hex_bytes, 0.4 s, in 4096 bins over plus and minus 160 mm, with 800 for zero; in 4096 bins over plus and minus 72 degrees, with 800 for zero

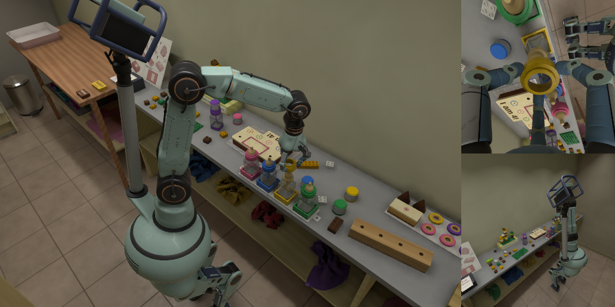R 179 805 828, -1 100 0, -99 -1 13, 48, tips 0 -30 146, 29 17 146, -28 17 146. Base. Camera 1001, -3 67 74, 100 5 0

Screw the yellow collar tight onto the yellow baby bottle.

7F47E3A02800800800C3B8008127FC7E67F07F380F7F67F5800800800
